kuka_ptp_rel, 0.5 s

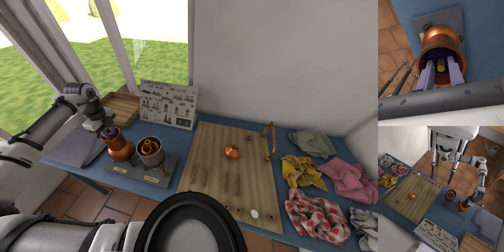R joints -94 97 86 98 -98 -94 101, 608 370 241, 0 0 -100, 97 -24 0, 27. Torso joints 670. Base. Camera 249 2 700, 68 2 -74, 3 -100 0

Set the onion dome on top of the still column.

PTP_REL {A1 0.80, A2 2.64, A3 -2.60, A4 -0.22, A5 -2.97, A6 -2.20, A7 -1.20}
SET_torso({t1 1.7})
